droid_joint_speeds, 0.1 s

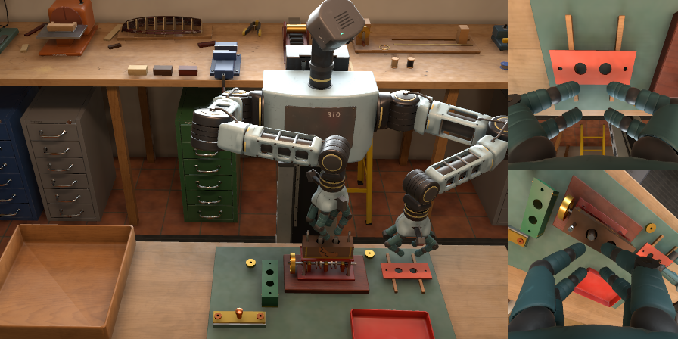R joints 110 16 -96 93 -71 88 133, 429 7 1055, 0 0 -100, -55 84 0, 18, tips 19 -17 131, 19 17 131, -19 16 131, -19 -16 131. L joints 91 67 -98 127 -95 84 -30, 382 231 930, 1 0 -100, 0 -100 0, 26, tips 19 21 109, 19 -21 109, -19 -21 109, -19 21 109. Torso joints 697. Base. Camera 1526 -147 2026, -81 -2 -59, -2 100 0

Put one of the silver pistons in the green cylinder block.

[0.00, 0.00, 0.00, 0.00, 0.00, 0.00, 0.00, 0.84, 0.000, 0.000, 0.000, 0.000, 0.000, 0.000, 0.000, 0.000, 0.000, 0.000, 0.000, 0.000, 0.07, 0.00, 0.08, 0.01, 0.10, 0.09, 0.00, 0.76, 0.000, 0.000, 0.000, 0.000, 0.000, 0.000, 0.000, 0.000, 0.000, 0.000, 0.000, 0.000, 0.000, 0.000, 0.000, 0.00]
